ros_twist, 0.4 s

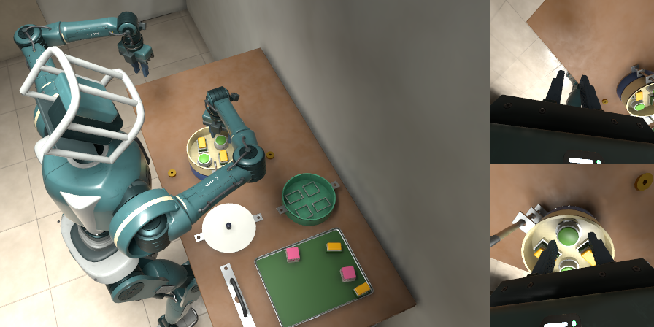R 459 60 114, 1 0 -100, 50 -87 0, 54. L 365 398 227, 0 -1 -100, 41 -91 1, 28. Base. Camera -53 -742 1435, 32 42 -85, 78 -62 -1

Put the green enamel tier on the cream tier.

right_twist: {linear: {x: 0.043, y: -0.179, z: 0.072}, angular: {x: -0.01, y: 0.01, z: -0.24}}
right_gripper: {position: 0.054}
left_twist: {linear: {x: 0.000, y: 0.000, z: 0.000}, angular: {x: 0.00, y: 0.00, z: 0.00}}
left_gripper: {position: 0.028}
cmd_vel: {linear: {x: 0.000, y: 0.000}, angular: {z: 0.000}}
